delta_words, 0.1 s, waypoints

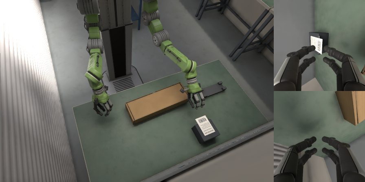R -152 946 369, 15 88 -44, 94 -27 -21, 14, tips 19 -15 147, 18 15 147, -18 15 147, -18 -15 147. L 420 940 419, 29 59 -76, -22 81 55, 21, tips 18 19 146, 18 -19 147, -18 -18 147, -18 19 147. Base. Camera 1936, 4 88 48, 100 -4 0

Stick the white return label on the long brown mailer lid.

R down 1 near 1 tipaway 0 open 1i500500500m500500500r500500500 L right 13 down 13 near 6 tipaway 0 open 1t500500500i500500500m500500500r500500500 B500500500
